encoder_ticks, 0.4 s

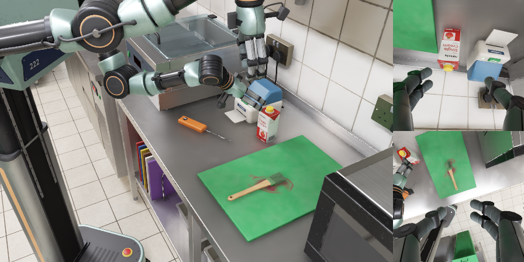R joints 91 -21 27 1 -113 82, 664 -3 1339, 7 4 -100, 49 -87 0, 39, tips 0 -29 145, 12 27 146, -12 27 146. L joints 22 -10 89 -45 -80 -40, 629 313 1064, 45 57 -69, -80 59 -3, 88, tips 0 53 145, 12 -52 147, -12 -52 147. Torso joints 872. Camera 769 -733 1706, -24 76 -60, 95 30 -1
3082,1805,2351,2059,767,2984,39,0,-29,145,12,27,146,-12,27,146,2298,1938,3066,1533,1133,1597,88,0,53,145,12,-52,147,-12,-52,147,872

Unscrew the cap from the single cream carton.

3093,1806,2325,2060,781,3057,40,0,-29,145,12,28,146,-12,28,146,2344,1930,2963,1465,1196,1645,88,0,53,145,12,-52,147,-12,-52,147,872
